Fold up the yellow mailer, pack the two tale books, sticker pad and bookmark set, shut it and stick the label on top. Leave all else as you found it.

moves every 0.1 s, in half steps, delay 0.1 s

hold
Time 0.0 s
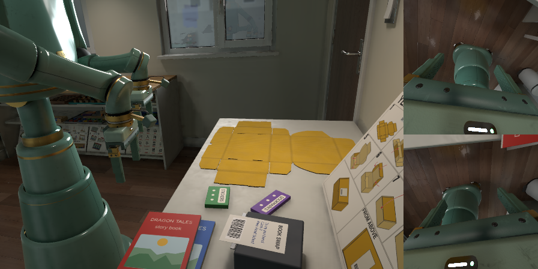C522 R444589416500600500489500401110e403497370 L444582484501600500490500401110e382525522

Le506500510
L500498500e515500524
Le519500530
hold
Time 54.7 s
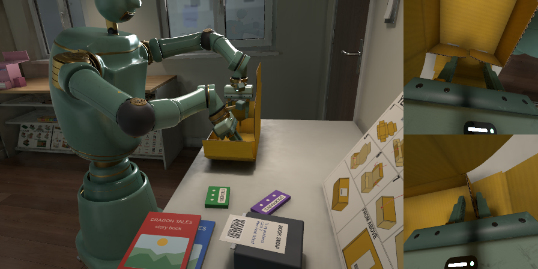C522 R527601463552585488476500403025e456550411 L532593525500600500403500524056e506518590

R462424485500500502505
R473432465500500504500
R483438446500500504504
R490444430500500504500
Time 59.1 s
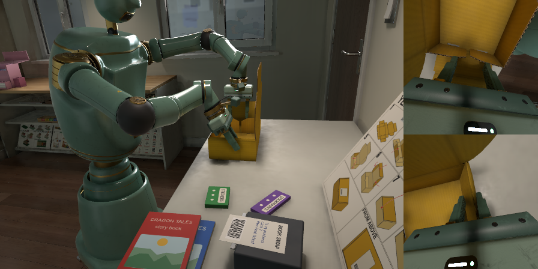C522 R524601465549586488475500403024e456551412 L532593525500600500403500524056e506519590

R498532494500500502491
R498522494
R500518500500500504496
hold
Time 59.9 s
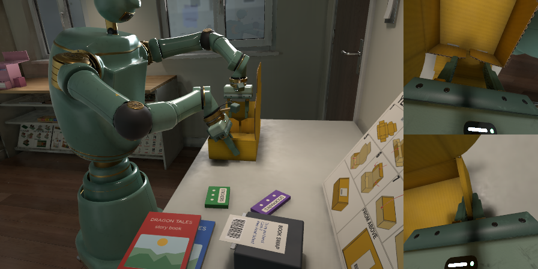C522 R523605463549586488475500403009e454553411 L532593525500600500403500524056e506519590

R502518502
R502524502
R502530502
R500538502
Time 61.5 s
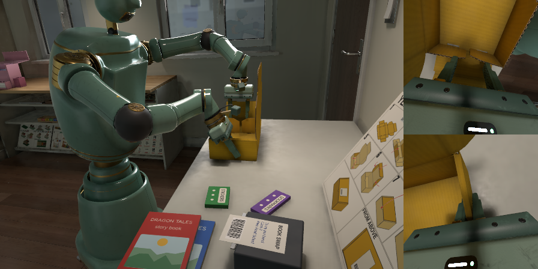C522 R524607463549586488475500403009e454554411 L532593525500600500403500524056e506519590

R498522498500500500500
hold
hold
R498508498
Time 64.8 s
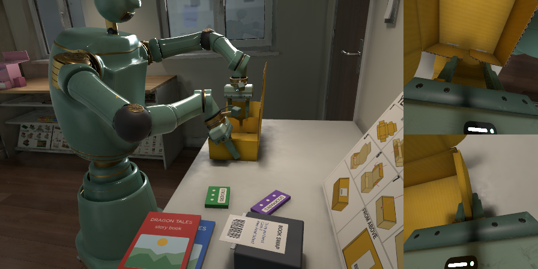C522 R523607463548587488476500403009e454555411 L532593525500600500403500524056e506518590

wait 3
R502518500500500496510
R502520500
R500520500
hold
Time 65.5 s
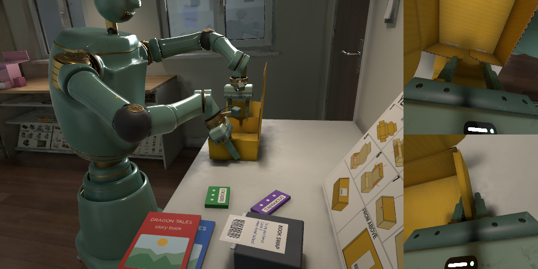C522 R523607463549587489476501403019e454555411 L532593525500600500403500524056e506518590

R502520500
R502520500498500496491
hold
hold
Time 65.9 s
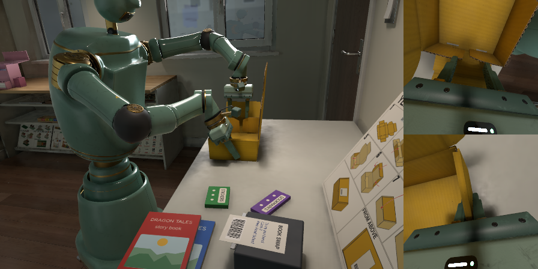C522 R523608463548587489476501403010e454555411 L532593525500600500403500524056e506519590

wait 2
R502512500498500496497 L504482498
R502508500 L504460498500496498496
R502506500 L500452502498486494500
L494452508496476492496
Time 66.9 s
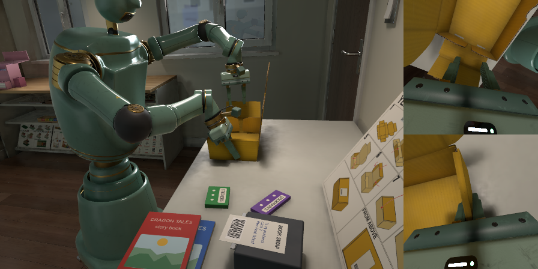C522 R523608463548587488476500403009e454555411 L531578527509599497400509497045e502506597

L503474522492466490500
L507482526492466490500
L511490530492466492500
L513494534490466492497
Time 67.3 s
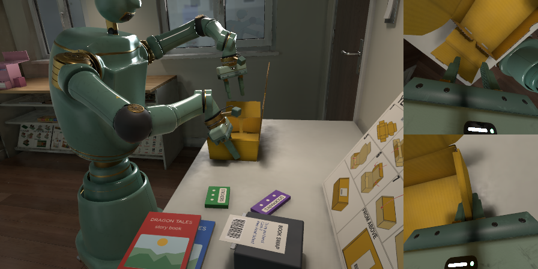C522 R523608463548587488476500403009e454555411 L531573532518598494405516474045e499503603

L513494534490466492500
L513494534490466492500
L515496534490466492500e483494530
L515496536490466492500e483494528
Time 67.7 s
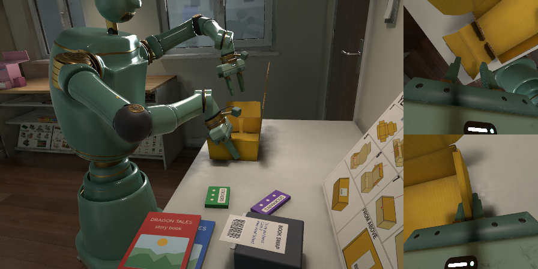C522 R523608463548587488476500403009e454555411 L535571540527596491418518446042e495502613

L517500536490466492500
L519502536488468492503
L523508537486468492500
L525510539484468492503
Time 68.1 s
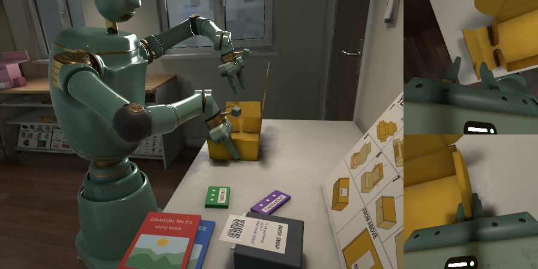C522 R523608463548587488476500403009e454554411 L538571547534594490433517427043e492502618

L527512541484468492500
L527512541484468494500
L527512541484468494500
L527516539484468492504
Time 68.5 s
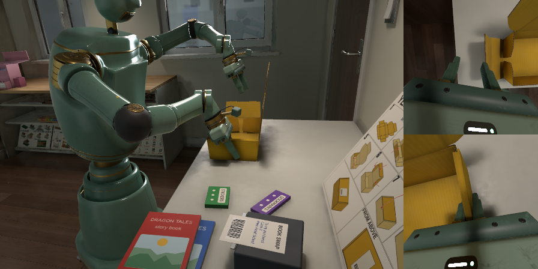C522 R523608463548587488476500403009e454554411 L545574558542590488457508410046e487508628

L523532531488472494500
L517550524490480496500e498540514
L510572512494490496500e506546506
L502586502498496498500
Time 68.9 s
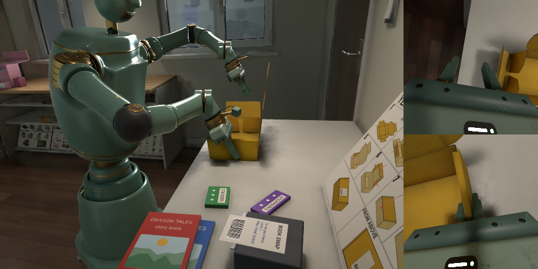C522 R523608463548587488476500403009e454555411 L549580564547587488473501404050e486513631

L498556498
L498520498
hold
hold
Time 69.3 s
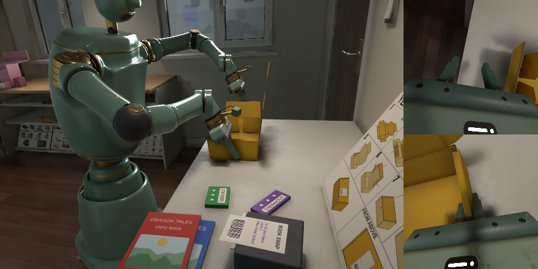C522 R523608463548587488476500403009e454554411 L549592564548587487475500403050e488519630

hold
hold
hold
L502500500
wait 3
L491496474
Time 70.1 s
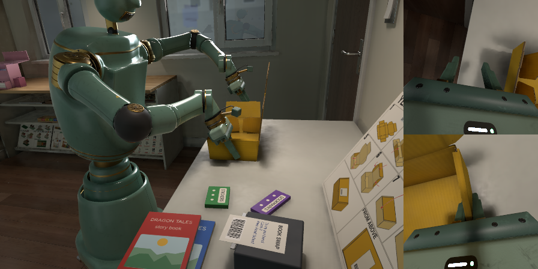C522 R523608463548587488476500403009e454554411 L549593564548587487475500403050e488519630

L485490452500498500500
L485484446
L485476448
L487468452
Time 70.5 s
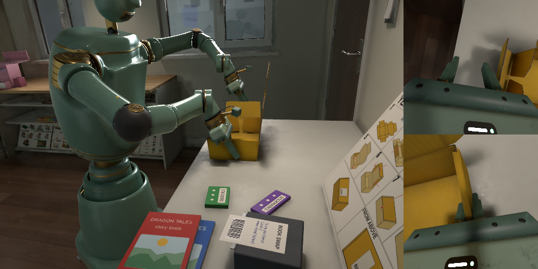C522 R523608463548587488476500403009e454554411 L547591556548587488476500403050e492518625

L489464454502500500500
L489464452
L489468450
L489474448e515472460
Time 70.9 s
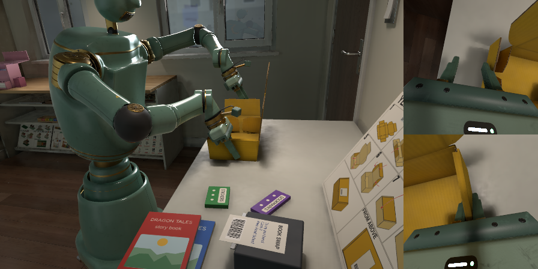C522 R523608463548587488476500403009e454554411 L544583545549587488476501403050e496513617

L489478446
L487484444
L487490444
L487504446
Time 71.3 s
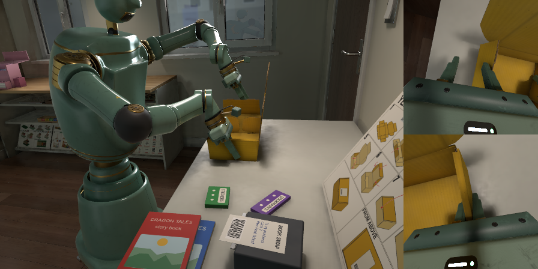C522 R523608463548587489476500403009e454555411 L541578532549587488476500403050e500507604

L489516448500500500505
L491530458
L491540468498500500503
L496542482
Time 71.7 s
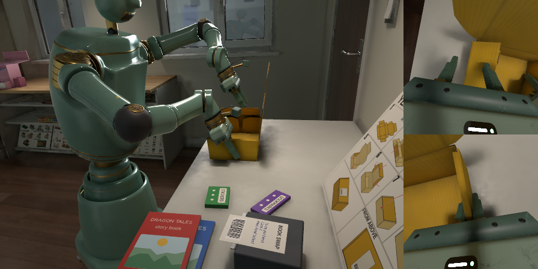C522 R523608463548587488476500403009e454555411 L539583521549586489476501403058e503509594

L498536494500500500495
L498534498
L500536498500502500488
L500536500
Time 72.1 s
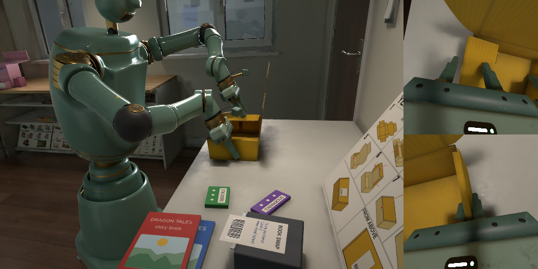C522 R523608463548587488476500403009e454555411 L538590519549586488477500403053e505513592

L500538504502500502490
L500534506
L502534512502500500492
L502530510500500500500
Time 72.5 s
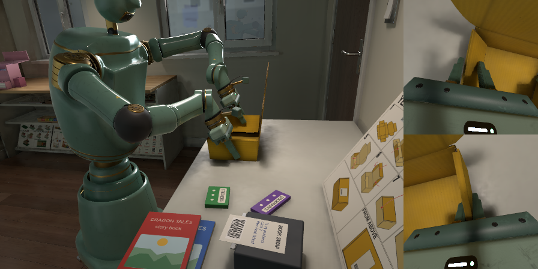C522 R523608463548587489476500403009e454555411 L538597519549587488476500403031e506518592

L504534512502500502492e502514500
L504532514
L504524514502500500492
L502516510
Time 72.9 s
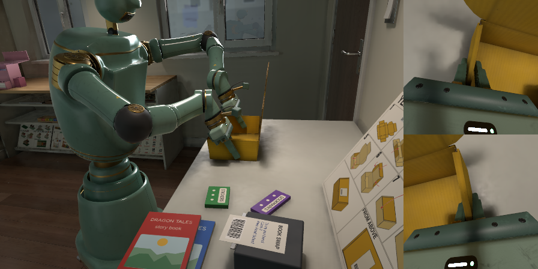C522 R523608463548587489476500403009e454555411 L538603520548587487475500403018e506521592

L502512510502498500495
L504506508502498500496
L504508508
L504512508
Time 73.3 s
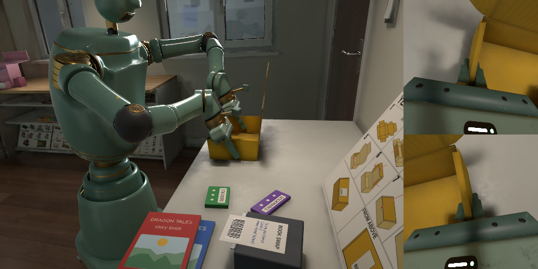C522 R523608463548587489476500403009e454555411 L538604521549586488476500403009e506522592

L504516508
L504520508
L504526508500500500504
L504532510
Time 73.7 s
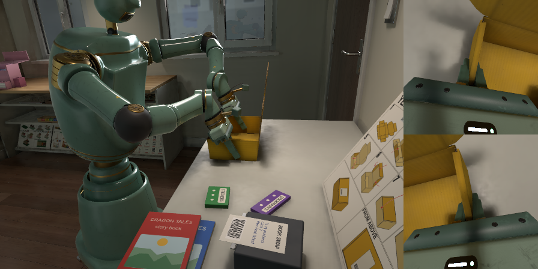C522 R523608463548587489476500403009e454555411 L538605521548587488476500403013e506523592

L504518506500500500496
L504518506
hold
hold
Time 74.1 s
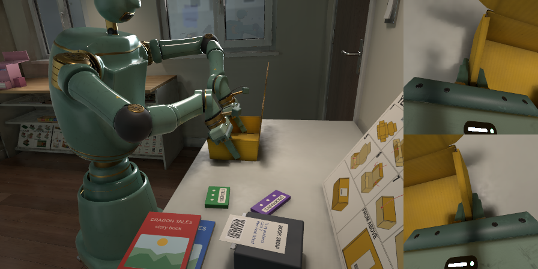C522 R523608463548587489476500403009e454555412 L538607521548587488475500403011e506524592

hold
hold
hold
R502510498498500494504 L506514506
R504514498 L504516504
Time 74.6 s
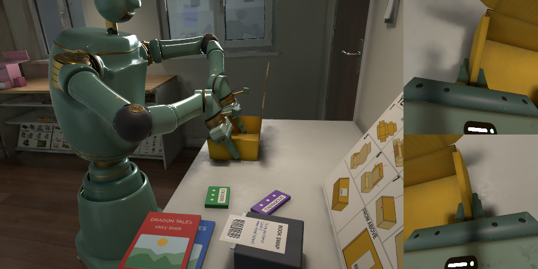C522 R523607463548587488476500403013e454555412 L538607521548587488475500403011e506524592

R504520498 L504516502
R504524498 L504518500
hold
R504524498498498496497
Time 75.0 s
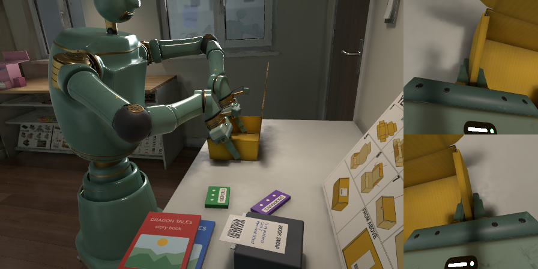C522 R523608463548587489476501403013e454555412 L538607521547587487475500403010e506524591

hold
R504522496498500496500
R504522496498500496497
hold
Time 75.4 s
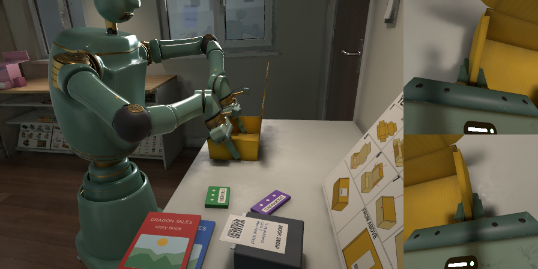C522 R523608463548587489476501403010e454555411 L538607521547587488475500403010e506524591

hold
R504522496498500496503
hold
R504522496498500496497
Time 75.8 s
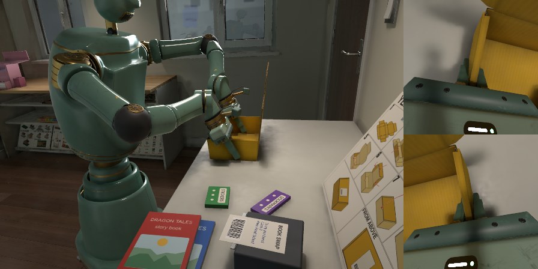C522 R523608463548587489476501403013e454555411 L538607521547587488475500403010e506524591

hold
hold
R506522496498500494495
R506522496498500494495
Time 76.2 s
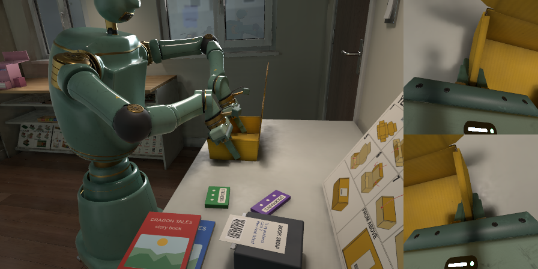C522 R523608463548587489476501403009e454555411 L538607521547587488475500403010e506524591

R506522496498500494495 L504514500500498496500
hold
hold
hold
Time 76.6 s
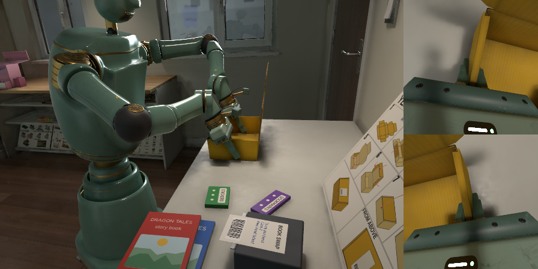C522 R523608463548587489476500403009e454555412 L538607521547587488475500403010e506524591

R504506496
R504494496498500494510
R504492494500500494505 L504514502
R504494492
